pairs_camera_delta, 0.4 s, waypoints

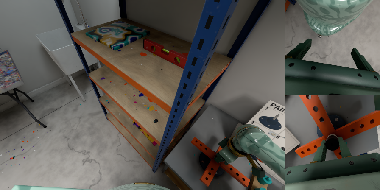R 351 279 544, 0 66 75, -86 38 -34, 33. L -249 664 678, 24 71 66, -37 69 -62, 110. Base. Camera 1491, 0 -66 -75

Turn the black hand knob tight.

R: position x=+1 y=+2 z=-1 rotation rx=+0.2 ry=+34.5 rz=+37.7 grip=-33 | L: position x=+0 y=+0 z=+0 | base forward=+0 left=+0 turn_left=+0.1
